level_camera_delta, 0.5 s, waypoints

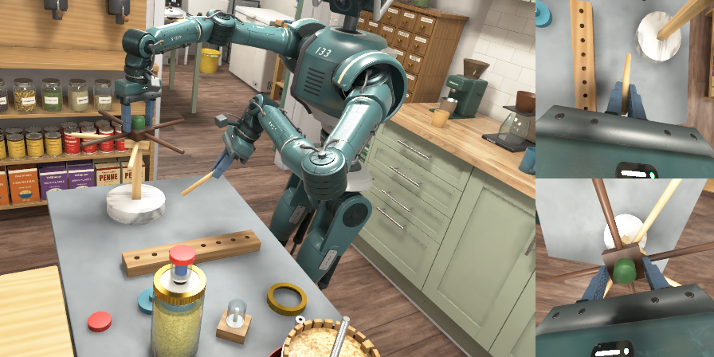R -272 454 1076, 1 100 0, -61 1 -80, 59. L -51 530 1022, -46 88 -7, -27 -7 96, 11. Base. Camera 1518, 7 46 89, 99 -16 0

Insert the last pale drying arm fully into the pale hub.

R500498500500500500490 L463494550487507548489 B500500500
